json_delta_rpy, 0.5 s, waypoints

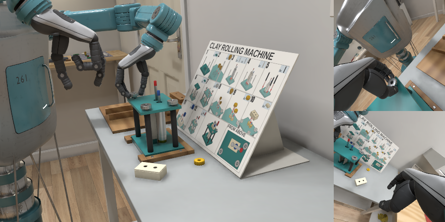R 448 -302 263, 0 0 -100, 97 26 0, 24, tips 15 19 125, 15 74 125, 6 43 74. L 447 36 154, 0 0 -100, 93 36 0, 22, tips 16 -29 124, 24 -66 126, 6 -66 126. Base. Camera 730 -923 393, -19 94 -29, 98 17 -8

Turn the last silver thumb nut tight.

{"right": {"position": {"x": -0.2, "y": 0.0, "z": 0.2}, "thumb": {"thumb_x": 0.1, "thumb_y": -0.3, "thumb_z": 0.0}, "middle": {"middle_x": 0.4, "middle_y": 0.7, "middle_z": 0.1}}, "left": {"position": {"x": -0.3, "y": 1.0, "z": 1.5}, "rotation": {"roll": 0.4, "pitch": 0.0, "yaw": 55.5}, "grip": 0.36, "thumb": {"thumb_x": -0.3, "thumb_y": 5.7, "thumb_z": -0.1}, "index": {"index_x": 0.0, "index_y": -6.0, "index_z": -0.9}, "middle": {"middle_x": 0.2, "middle_y": -5.7, "middle_z": -1.0}}}
